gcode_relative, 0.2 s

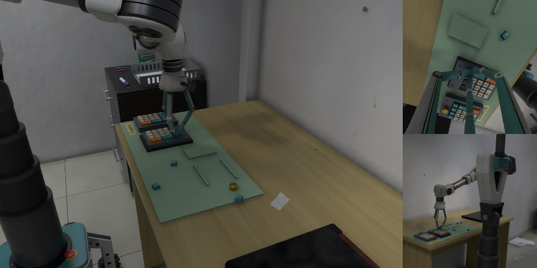R 487 -64 46, 0 0 -100, -99 13 0, 0, tips 0 -7 200, 5 3 200, -5 3 200. Base. Camera 222 -960 528, 32 82 -47, 93 -37 -2

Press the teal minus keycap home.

G91 G1 X-1.9 Y-3.6 Z5.3 A0.0 B0.2 C-3.8 S24.1
M100 (thumb) 0.0 -10.5 0.8
M100 (index) 10.3 6.2 0.9
M100 (middle) -10.3 6.2 0.9
